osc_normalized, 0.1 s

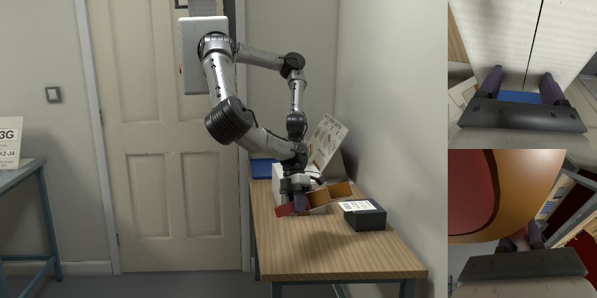R 261 -474 160, -4 -52 -85, 50 -75 44, 22. L 366 -4 151, 0 0 -100, -100 8 0, 69. Base. Camera -1 -1539 680, 4 96 -28, 100 -5 -4

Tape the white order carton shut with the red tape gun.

[0.024, 0.029, 0.067, -0.126, -0.038, 0.124, 1.00, 0.000, 0.000, 0.000, 0.000, 0.000, 0.000, -0.48, 0.000, 0.000, 0.000]
